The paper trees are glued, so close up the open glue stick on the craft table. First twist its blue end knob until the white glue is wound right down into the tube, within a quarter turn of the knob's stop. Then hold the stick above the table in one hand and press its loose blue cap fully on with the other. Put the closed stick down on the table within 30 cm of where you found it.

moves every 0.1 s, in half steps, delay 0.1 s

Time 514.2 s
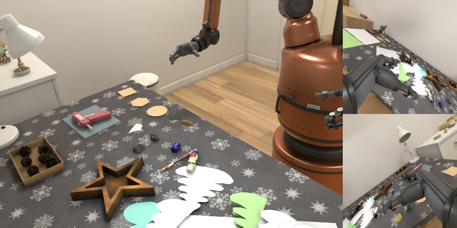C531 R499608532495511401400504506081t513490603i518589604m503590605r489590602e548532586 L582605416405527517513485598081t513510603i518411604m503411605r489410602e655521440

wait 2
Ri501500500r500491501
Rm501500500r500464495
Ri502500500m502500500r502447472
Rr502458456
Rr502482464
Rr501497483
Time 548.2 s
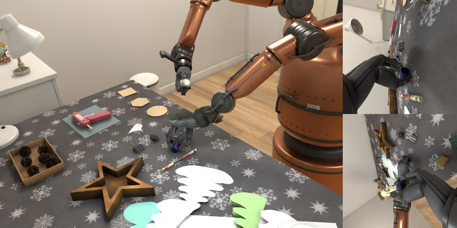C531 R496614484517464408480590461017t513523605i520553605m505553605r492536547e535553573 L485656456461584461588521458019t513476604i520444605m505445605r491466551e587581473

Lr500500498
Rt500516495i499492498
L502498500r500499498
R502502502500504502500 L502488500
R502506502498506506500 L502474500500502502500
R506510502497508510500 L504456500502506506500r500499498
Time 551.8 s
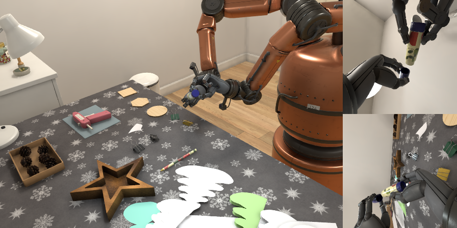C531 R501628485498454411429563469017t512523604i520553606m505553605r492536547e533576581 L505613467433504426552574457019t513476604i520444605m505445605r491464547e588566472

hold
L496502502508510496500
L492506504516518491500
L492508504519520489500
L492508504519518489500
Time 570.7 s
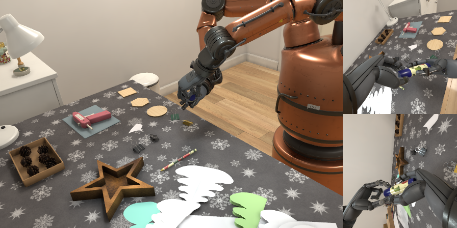C531 R500623475496455411429564470040t512513605i520566605m506565606r492534555e532574574 L501616467512593535598484511018t513474604i520443605m505444605r491465547e593553467

R501506514r500499502 L501494488t499486495m501507497r500499500
R499510524r500500499 L503488480
R500514528 L503484474
R500516530 L500484472
R500516530 L501486474
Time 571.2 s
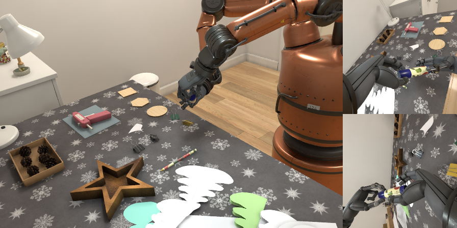C531 R500626481496455411429564470040t512513605i520566605m506565606r492534556e532575578 L501613462511593535598484511018t511474604i520444605m506444605r491464547e593555465

R501512524 L501488478
R501508518 L501488482t503486496
L503488482
L505490480498502500500
L509496475492506502500
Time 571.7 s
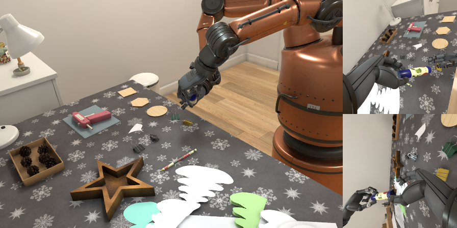C531 R500628485496455411429564470040t512513605i520566605m506565606r492534556e533576581 L501610456512593534598484510018t512475604i520444605m506444605r491464547e593558464

L515502475484510505500
L523512481478516507500
L529522488472520510500
L532526492470522510500
L532526492470522510500
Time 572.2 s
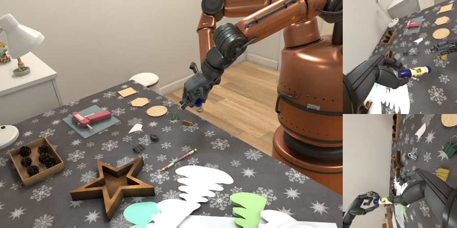C531 R500628485496455411429564470040t512513605i520566605m506565606r492534556e533576580 L507614451509598515600491500018t512475604i520444605m506444605r491464547e599546461

L532528492470522510500
L532528492468522510500
L532526490468520510500
L530524490471520512500
L529522486471520512500
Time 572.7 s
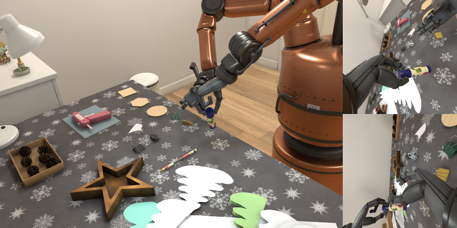C531 R500628485496455411429564470040t512513605i520566605m506565606r492534556e533576580 L515622447500599485598498481018t512475604i520444605m506444605r491464547e605537460

L529522484471520512500
L529520484471520514500
L529520484471518514500t503485495m499507498
L529522484471520514500
L527522485471520512500
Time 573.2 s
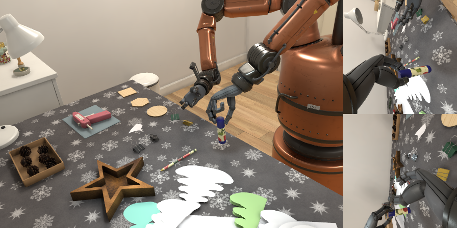C531 R500628485496455411429564470040t512513605i520566605m506565606r492534556e533576580 L522628443483590460593501463018t513475604i520444605m506444605r491464547e608533459

L529522482471518512500
L527522485473518512500t501490497i499505498m500504499
L521518489478516509500
L516512491484510507500t500490497
L508504496492504504500
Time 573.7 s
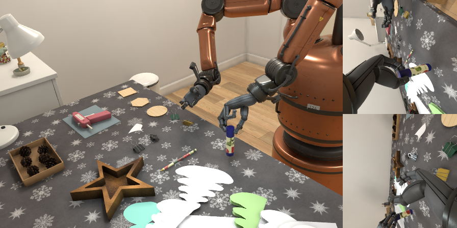C531 R500628485496455411429564470040t512513605i520566605m506565606r492534556e533576580 L528633438466575444585500448019t514474604i520443605m505444606r491464547e607534460

hold
hold
L500504498502500500500
L500508498
L500514496504500498500
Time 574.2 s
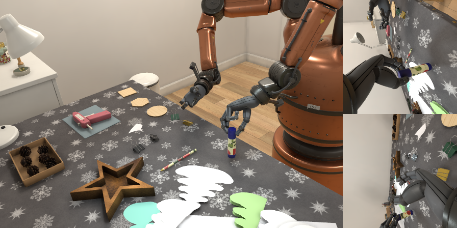C531 R500628485496455411429564470040t512513605i520566605m506565606r492534556e533576580 L529634438464574443585500447019t513474604i520443605m505444606r491464547e607535459

L498516496506500498500
L498518498
L500516498502500498500
L500512500
L502508502
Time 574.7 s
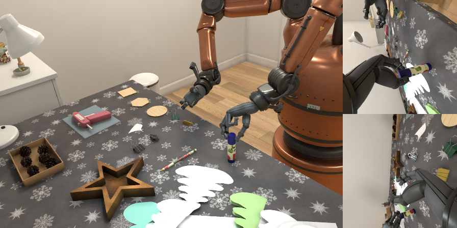C531 R500628485496455411429564470040t512513605i520566605m506565606r492534556e533576580 L528638437466576445585500447019t513474604i520443605m505444606r491464547e606538457

Lt501489497i499506499m500506498
R500500500 L502506500t502487496i499507498
Lt502485495i499508498m500507497
Lm500507498
Lt502489497i499506499m500505499
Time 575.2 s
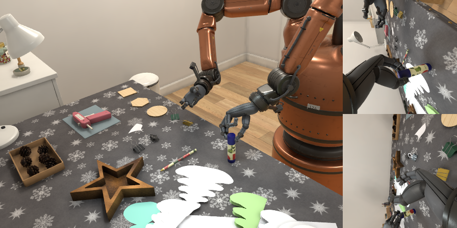C531 R500628485496455411429564470040t512513605i520566605m506565606r492534556e533576581 L528638437465576445585500447018t512474604i520444605m505444605r491464547e606539457

Lt501496499i500502500m500502500
Lt500501500i500499500m500499500
Lt500503500i500497500m500497500
L502506500t500505500i500495500m500495500
Lt501516500i500486500m500486499r500501503
Lt501514500i500490500m500489499r500501504
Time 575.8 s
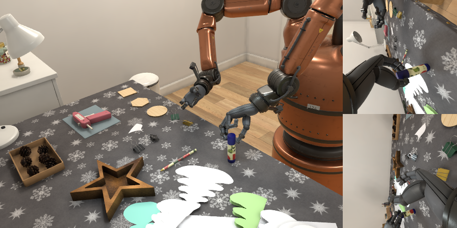C531 R500628485496455411429564470040t512513605i520566605m506565606r492534556e533576581 L528639437466577445585500447033t512482604i520437605m505436606r491464548e606539457

Lt501509500m500494499r500501504
Lm500499500r500501504
Lr500501504
Lr500501503
hold
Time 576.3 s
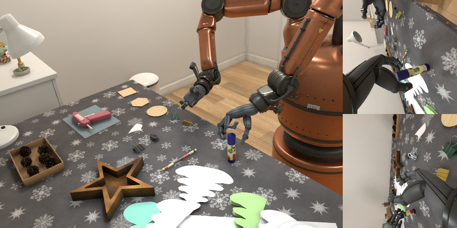C531 R500628485496455411429564470040t512513605i520566605m506565606r492534556e533576581 L528639437466577445585500447048t513491604i520431605m505430605r491466555e606539457

hold
Lr500500501
hold
L502492504
L504484506
L507476510
L509470514
L513466513
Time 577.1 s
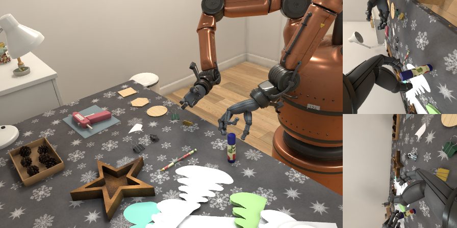C531 R500628485496455411429564470040t512513605i520566605m506565606r492534556e533576581 L530635439466577445585500447048t513491604i520431605m505430605r491466556e607535459

L517462513
L529458512
L541454512
L549452511
L551454509
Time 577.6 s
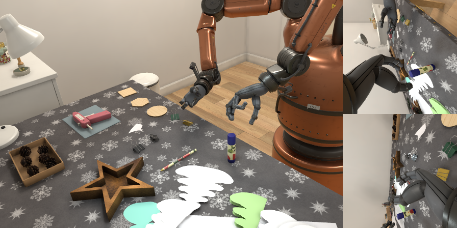C531 R500628485496455411429564470040t512513605i520566605m506565606r492534556e533576581 L538623442466576445585500447048t513491604i520431605m505430605r491466556e616523461

L542462508
L530474506
L514488503
L504496500
hold
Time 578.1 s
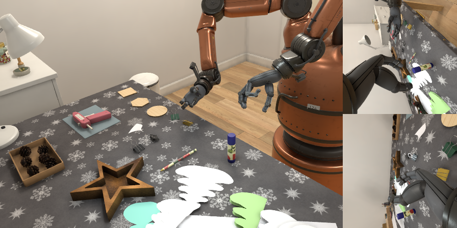C531 R500628485496455411429564470040t512513605i520566605m506565606r492534556e533576581 L545617444466576445585500447048t513491604i520431605m505430605r491466556e623517462

hold
hold
hold
hold
hold
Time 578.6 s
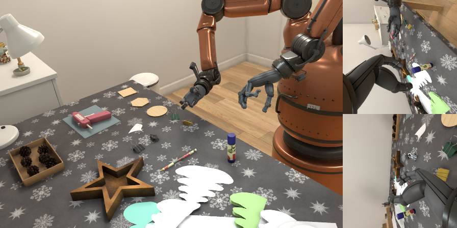C531 R500628485496455411429564470040t512513605i520566605m506565606r492534556e533576581 L545617444466577445585500447048t513491604i520431605m505430605r491466556e623517462

hold
hold
hold
hold
hold
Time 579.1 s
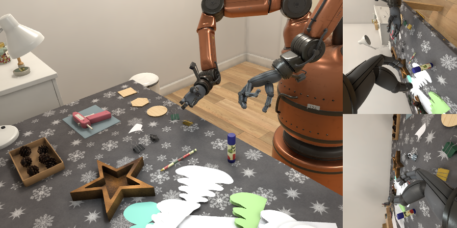C531 R500628485496455411429564470040t512513605i520566605m506565606r492534556e533576581 L545617444466577445585500447048t513491604i520431605m505430605r491466556e623517462

done
